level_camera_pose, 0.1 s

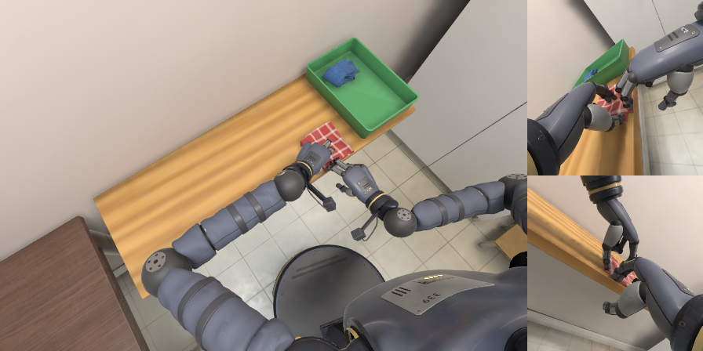R 211 756 271, -30 83 46, -44 -55 71, 50, tips 15 14 125, 23 79 125, 6 80 125, -10 40 66, -21 39 60. L 159 732 305, 19 95 25, -57 31 -76, 38, tips 21 -39 124, 21 -91 125, 4 -93 125, -10 -40 66, -21 -39 59. Base. Camera 751, -1 94 34, 100 1 0
R553689318470583546456445571050t500500500i500500500m500500500r500500500l500500500 L540683326519595525443531424038t500500500i500500500m500500500r500500500l500500500 B500500500

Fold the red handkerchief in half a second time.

R553689318471584546456445571050m500499500 L540684326518595524443531424040t500502500i500501500l500500499
